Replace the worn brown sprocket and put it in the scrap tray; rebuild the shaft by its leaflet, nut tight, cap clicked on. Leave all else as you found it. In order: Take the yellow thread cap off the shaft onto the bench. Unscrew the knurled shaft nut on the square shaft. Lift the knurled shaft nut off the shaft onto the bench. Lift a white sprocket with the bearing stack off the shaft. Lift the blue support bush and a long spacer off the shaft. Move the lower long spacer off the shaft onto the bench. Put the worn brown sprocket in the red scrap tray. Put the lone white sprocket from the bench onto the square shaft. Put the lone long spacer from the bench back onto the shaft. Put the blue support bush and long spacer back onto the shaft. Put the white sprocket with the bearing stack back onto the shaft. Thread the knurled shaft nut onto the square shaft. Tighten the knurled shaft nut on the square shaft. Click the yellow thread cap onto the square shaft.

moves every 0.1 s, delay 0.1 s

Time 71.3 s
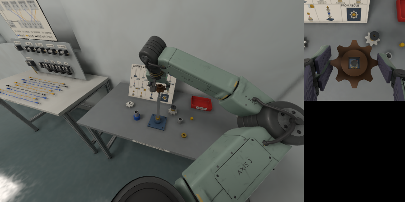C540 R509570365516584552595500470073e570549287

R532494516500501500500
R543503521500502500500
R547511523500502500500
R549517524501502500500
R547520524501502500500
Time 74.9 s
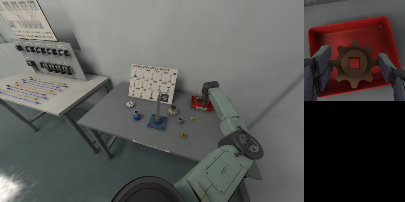C540 R603634409525584549589500454073e574589289

R500514499
R500510500
R500508500
R500506500500500500518
R500503500
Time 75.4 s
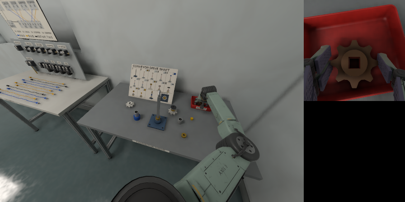C540 R603642409525584549589500454073e573592289

hold
hold
hold
hold
hold
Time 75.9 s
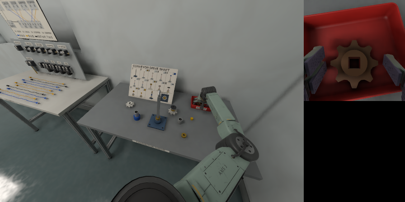C540 R603643409525584549589500454091e573593289

hold
R499495499
R499487498
R499476496
R497469495e504489497
R490463496
R481461497500501500500
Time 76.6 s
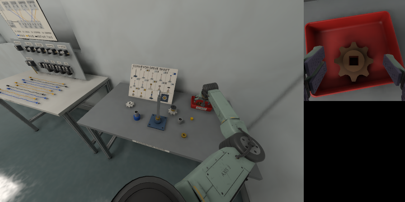C540 R602634407525584549589500454091e575589288

R470463499499502500500
R461466501499503500500
R454471503
R452475503500502500500
R449478502500503501500
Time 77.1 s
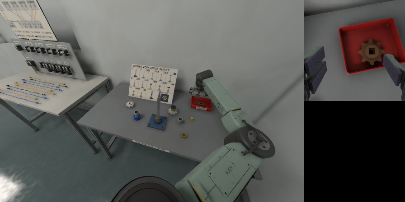C540 R585615407527584548587500451091e575579289

R449480502500503501504e490490516
R447482502499502500500
R448485501499503500500
R446487500500503500500
R445489500500503501500
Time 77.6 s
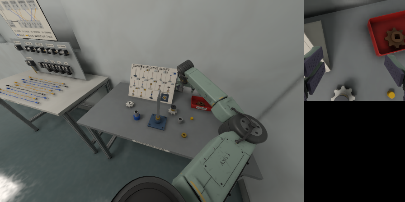C540 R558604407530584546584500447095e570572296

R445491500500503501500e482493521
R446493499500503500500e478494525
R446495499499504500500e476494524
R446496499500504500500e474494524
R445498498500503500500
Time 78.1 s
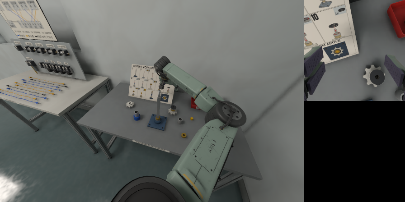C540 R528600407532584544581500441095e559568308

R446500497500503500500
R445502497500503500500
R445504497500504500500
R444506497499504501500
R445507497499503501500e462492519
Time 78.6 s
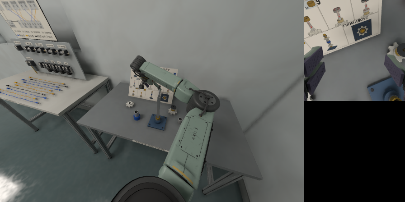C540 R499600406535583542577500436095e543565320

R446510496500503500500e461493517
R446513496501503500500e460492515
R447517496500503500500e458493513
R450519497500502500500
R451525498500502501500
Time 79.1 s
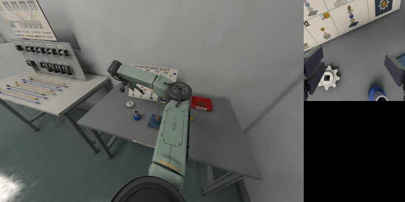C540 R470606404538584540572500431095e521561329

R453530499500502501500
R461537501500502500500
R469540504500502500500
R482541507
R494537509501501501500
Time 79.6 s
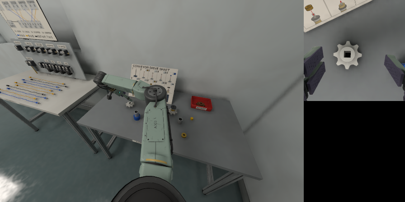C540 R448623404540584537569499428095e500569334

R503528509501501501500
R505518507
R503509503
hold
hold
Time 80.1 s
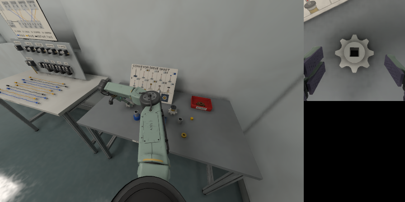C540 R447636408540584537568500427095e497576334

hold
hold
R503505503
R506511506
R507514507
R506513506500500500470
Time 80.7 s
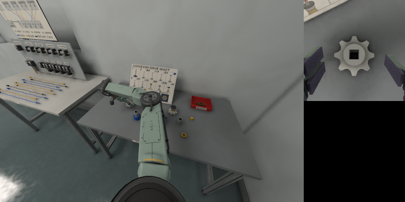C540 R448638409540584537568500427095e498577334

R504510504
R503508503
R502504502
hold
hold
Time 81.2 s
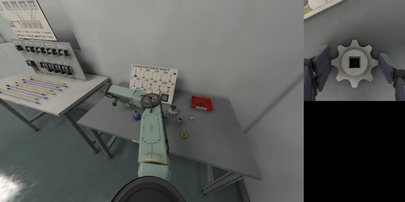C540 R451643411540584537568500427073e498580334

hold
R500490500
R500479499e503494500
R503466497500497500500e512487499
R507458495500494500500e520479498
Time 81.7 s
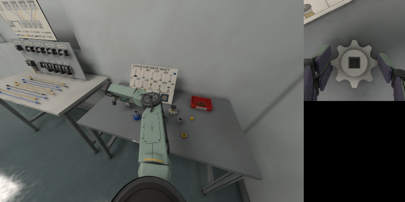C540 R451639411540584537568500427073e499578334

R513452491500491500500e529472496
R518452486499489500500
R523452483499488499500
R526453480499487499500
R527456479499487500500
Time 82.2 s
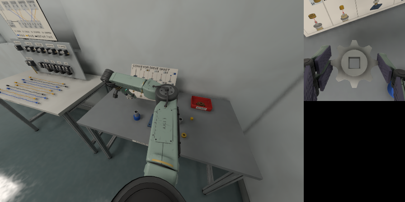C540 R458614405533584544580500440073e516564331

R528457479499487500500
R530457477500487500500e544482476
R531459476500488500500e541485475
R532460476499489500500e539486473
R532461475499491499500e535486472
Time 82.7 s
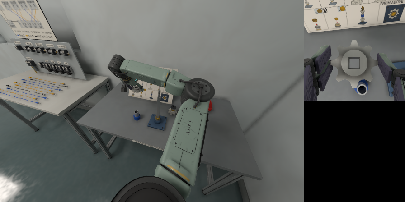C540 R474591393521583551592501461073e539553319

R533463474499495500500
R534464474499498500500
R536466472
R537471471
R536481472
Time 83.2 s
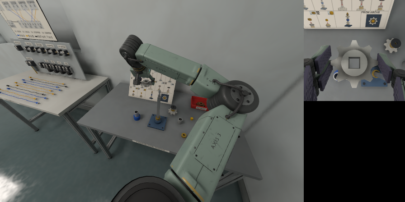C540 R491572379516584552595500470073e557547303

R533492474
R527502480
R519508486
R511508492
R505505496
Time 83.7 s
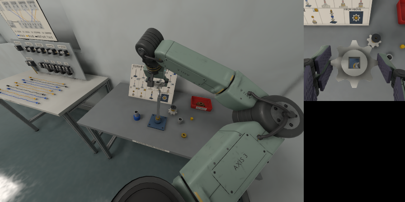C540 R507568367516584552595500470073e569549289

R502503498
hold
hold
hold
R500504500e501506502
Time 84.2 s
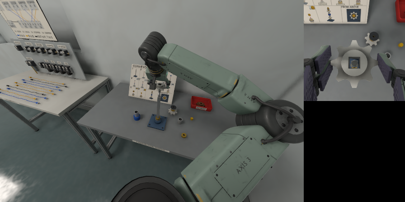C540 R508570365516584552595500470073e570550288

R500509500
R500514500
R500517500
R500521500
R500523500
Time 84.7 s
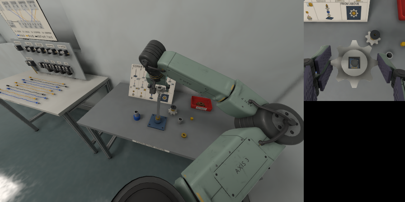C540 R508576365516584552595500470073e571553288

R500519500
R500516500
R500521500
R500529500
R500536500
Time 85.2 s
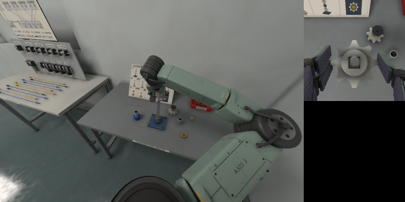C540 R508588366516584552595500470073e573558288

R500542500e506523499
R500544500e505526500
R500544500
R500543499
R500540499
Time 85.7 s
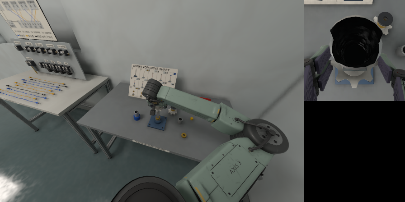C540 R508611366516584552595500470073e575569288

R500533500
R500525500
R500519500
R500515499
R500511499
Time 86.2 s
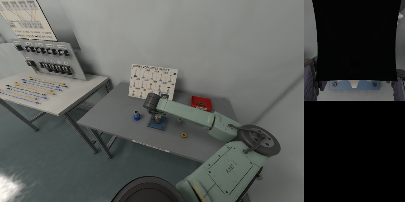C540 R508626366516584552595500470073e576577287

R500508500500500500522e501507500
Re500505500
R500501500
hold
hold
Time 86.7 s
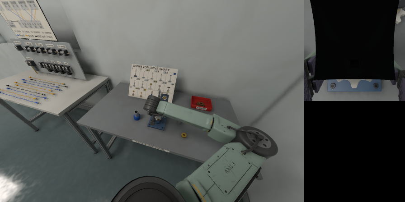C540 R508628365516584552595500470088e576579287

hold
hold
hold
R499495497
R498489493
R497481488
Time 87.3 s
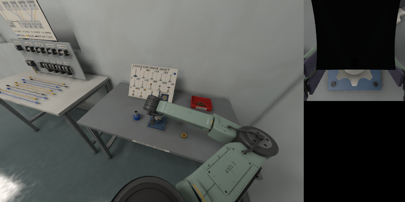C540 R508628365516584552595500470095e576579287

R497475483
R502475477
R510480473e511495477
R525488471500500500500
R538498474500500500460
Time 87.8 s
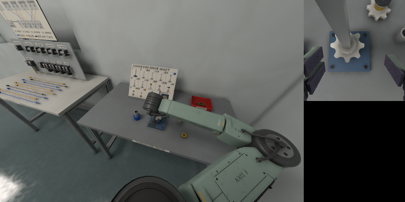C540 R510616353516584552595500470095e579573281

R546507483500500500460
R550514493500500500460
R549519504499500500464e507519456
R546522513e503519471
R538523517e501516484
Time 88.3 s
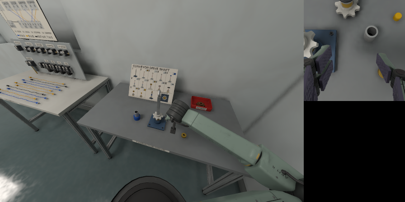C540 R535622349516584552596501470067e586580253

R529522518e500513494
R518519516
R509514512
R503508506
hold
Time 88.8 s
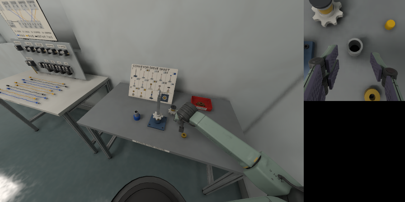C540 R546632357516584552595500470052e586586250

R500500500
hold
R500501500
R501506503
R502512507
R502516510
R503517510
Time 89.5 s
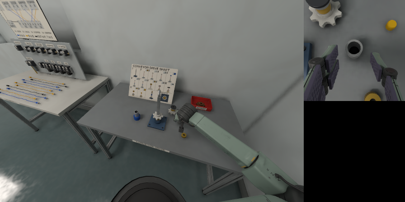C540 R547634358516584552595500470052e586588251

R503515509
R503512508501500500471
R501509505
R501506504
R500503502
